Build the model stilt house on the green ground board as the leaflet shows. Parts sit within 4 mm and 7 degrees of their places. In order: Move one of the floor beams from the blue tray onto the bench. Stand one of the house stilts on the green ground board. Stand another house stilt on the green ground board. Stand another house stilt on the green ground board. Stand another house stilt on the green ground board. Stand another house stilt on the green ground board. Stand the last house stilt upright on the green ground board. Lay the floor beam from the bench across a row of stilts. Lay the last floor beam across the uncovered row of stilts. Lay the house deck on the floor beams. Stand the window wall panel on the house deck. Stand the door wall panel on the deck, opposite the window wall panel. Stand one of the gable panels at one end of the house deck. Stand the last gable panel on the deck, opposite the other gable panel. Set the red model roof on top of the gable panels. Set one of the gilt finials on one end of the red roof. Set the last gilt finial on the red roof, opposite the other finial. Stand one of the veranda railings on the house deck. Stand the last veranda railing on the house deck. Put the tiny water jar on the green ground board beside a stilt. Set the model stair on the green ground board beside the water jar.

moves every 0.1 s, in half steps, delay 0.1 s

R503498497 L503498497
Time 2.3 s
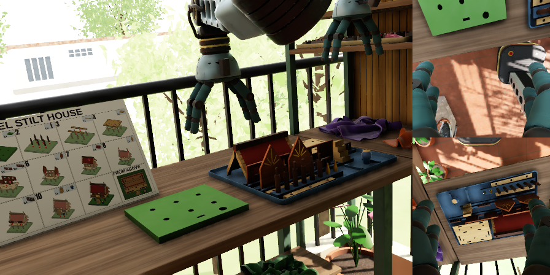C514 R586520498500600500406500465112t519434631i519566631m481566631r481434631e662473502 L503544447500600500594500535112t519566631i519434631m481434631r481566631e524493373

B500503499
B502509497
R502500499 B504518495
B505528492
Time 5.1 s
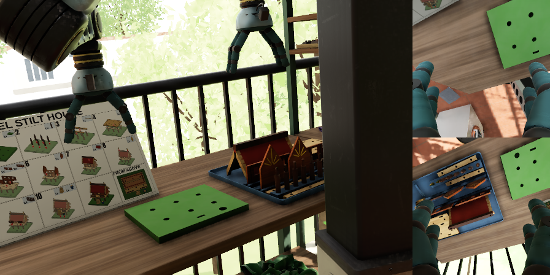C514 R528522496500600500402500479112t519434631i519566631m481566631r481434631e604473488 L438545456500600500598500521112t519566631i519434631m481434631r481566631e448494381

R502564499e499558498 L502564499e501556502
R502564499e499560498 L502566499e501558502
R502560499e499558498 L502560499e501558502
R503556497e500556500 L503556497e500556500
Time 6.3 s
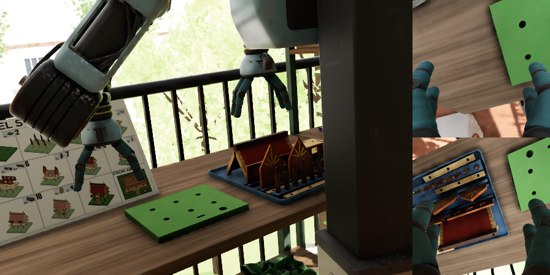C514 R528549496500600500402500479112t519434631i519566631m481566631r481434631e604499488 L438573456500600500598500521112t519566631i519434631m481434631r481566631e448520381

R502522499
hold
hold
hold
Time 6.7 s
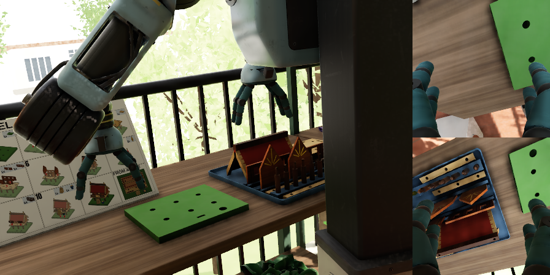C514 R528553496500600500402500479112t519434631i519566631m481566631r481434631e604505488 L438576456500600500598500521112t519566631i519434631m481434631r481566631e448526381

hold
Rt500498499i500503499m500503499r500497499
Rt500490495i500511495m500511495r500489495
Rt500480489i500520489m500520489r500480489
Rt500476484i500524484m500524484r500476484
Rt500481486i500520485m500520485r500480485
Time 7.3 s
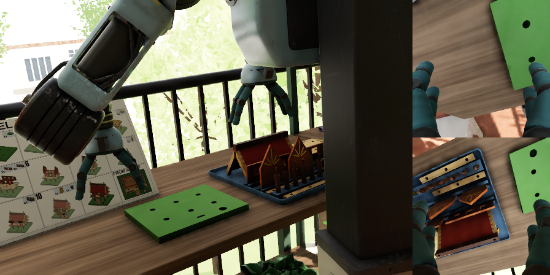C514 R528553496500600500402500479112t519425627i519575627m481575627r481425627e604505488 L438576456500600500598500521112t519566631i519434631m481434631r481566631e448526381

hold
hold
hold
R506500498t500501500i500499501m500499501r500501501 Lt500499500i500501500m500501500r500499500
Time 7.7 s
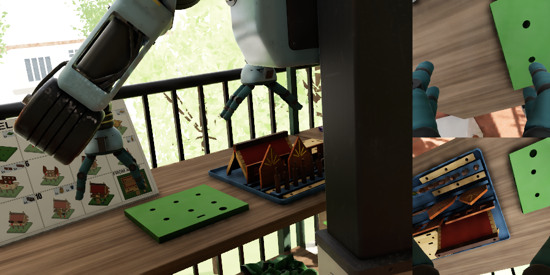C514 R528553496500600500402500479112t519407614i519593614m481593614r481407614e604505488 L438576456500600500598500521112t519566631i519434631m481434631r481566631e448526381

R516510497500498503500t500513509i500487509m500487509r500513509 L511500501500508500500t500488500i500512500m500512500r500488500
R533524499498494504500t500513509 L524500504500516503500
R562550500498486510500t500513508i500488508m500488508r500512508 L549498509500534503500t500489500i500511500m500511500r500489500
R595574501497478513500t500510506i500490506m500490506r500510506 L573498512501552504500t500489500i500511500m500511500r500489500
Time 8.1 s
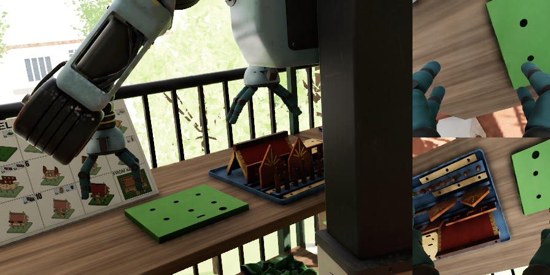C514 R530555496499600499403499478112t519418622i519583621m481583621r481417621e606506488 L440577457500600500599500516095t519555631i519444631m481444631r481556631e448526381

R632594502494468518500t500511506i500491505m500491505r500509505 L601498518501572507500t500489500i500511500m500511500r500489500
R657602501493462519500t500512507i500488507m500488507r500513508 L623498522501588507500t500489500i500511500m500511500r500489500
R666606502491460520500t500511504i500486506m500486506r500514506 L637498524501600507500t500489500i500511500m500511500r500489500
R662608500491462520500t500511503i500488505m500488505r500513505 L643498524502604506500t500496500i500510500m500510500r500490500
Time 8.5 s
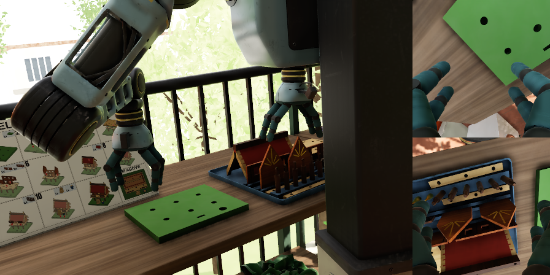C514 R550569496490599495408489462112t519432630i519572628m481572628r481428628e626510483 L455577460496600501597504478071t519543631i519455631m481455631r481545631e446525383

R635606499491468518500t500513501i500489503m500489503r500512502 L644498523505608506500t500496500i500504500m500504500r500496500
R607600500493476514500t500513500i500486501m500486501r500514501 L645500525507608505500t500497500i500504500m500504500r500496500
R570582499496484508500t500511500i500487500m500487500r500512500 L644500526508608504500t500495499i500505499m500505499r500495499
R538560499t500511500i500489500m500489500r500511500 L644500526507608502500t500486497i500521496m500521496r500479496
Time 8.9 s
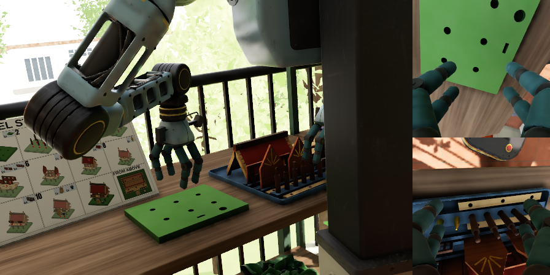C514 R570586496482598488418478448093t519447631i519557632m481557631r481444631e646510473 L477577464493600506569509429059t519537631i519462631m481462631r481538631e446527392

R517536499t500512500i500489500m500489500r500511500 L644498526507608502500t500495499i500507499m500507499r500492499
R506518498t500511500i500489500m500489500r500511500 L644498526508608501500t500503500i500497500m500497500r500503500
Rt500504500i500489500m500489500r500511500 L644498526510608499500
Rt500505500i500490500m500490500r500509500 L644498526509608498500t500505501r500508501
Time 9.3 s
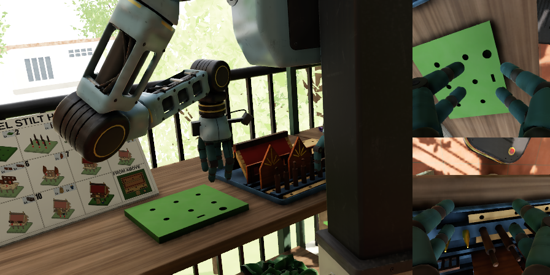C514 R573592496481597487419477446067t519461631i519544631m481544631r481457631e647511470 L499577469497599512519513403047t519532630i519470630m481470630r481530630e451532403

Rt500505500i500495500m500495500r500505500 L644498526509610498500
Rt500516497i500481497m500481497r500519497 L644498526509610495500
Rt500504499i500493499m500493499r500507499 L641500526509608495500
Rt500497500i500501500m500501500r500499500 L635504525508602494500
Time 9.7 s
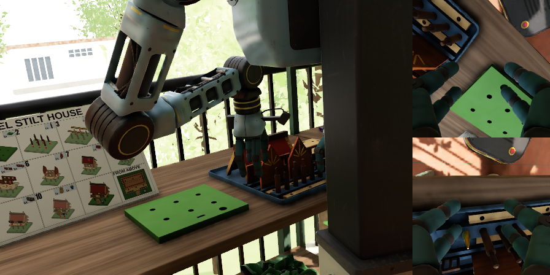C514 R573592496481597488419477446045t519471630i519531631m481531631r481469631e647511470 L522577473506599516462517409054t519536631i519465631m481465631r481535631e458536416

Ri500507501m500507501 L620520522508590494500
L599538519505576493500
L570560515503554495500
L543574508502534496500
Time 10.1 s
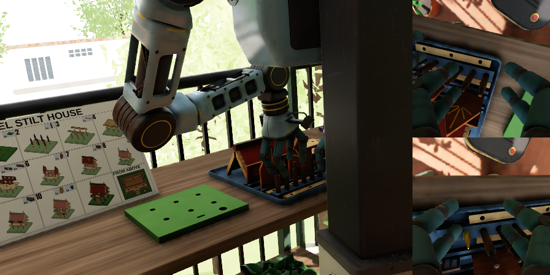C514 R574592496481597488419477446054t519465631i519535631m481535631r481465631e647511470 L540580476516598514425521437055t519536631i519465631m481465631r481535631e467536427

L523570502
L510556499502508499500
L502534499
hold
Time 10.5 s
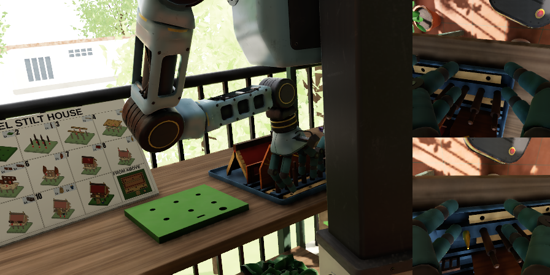C514 R573592496481597488419477446055t519464631i519535631m481535631r481465631e647511470 L545591477518598512419522445055t519536631i519465631m481465631r481535631e471537428

hold
L499502498
hold
hold
hold
